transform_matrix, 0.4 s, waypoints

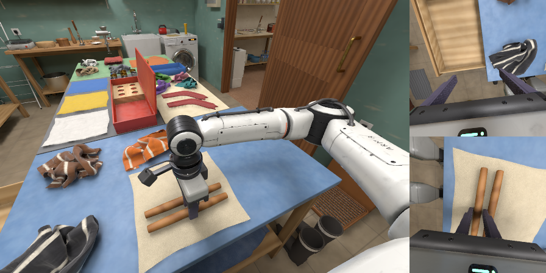R 392 -106 826, 0 0 -100, 100 0 0, 31. L 400 418 990, 0 0 -100, 0 -100 0, 128. Base. Head -25 38. Camera 148 -36 1277, 71 -33 -62, -42 -91 0
right matrix: -0.004 1.000 0.001 0.392 1.000 0.004 0.003 -0.106 0.003 0.001 -1.000 0.826; gripper: 0.031
left matrix: 1.000 0.001 0.000 0.400 0.001 -1.000 0.000 0.418 0.000 0.000 -1.000 0.990; gripper: 0.128
base: 0.000 0.000 0.000
head: -0.435 0.663

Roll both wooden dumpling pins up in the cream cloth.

right matrix: -0.004 1.000 0.001 0.390 1.000 0.004 0.003 -0.109 0.003 0.001 -1.000 0.849; gripper: 0.035
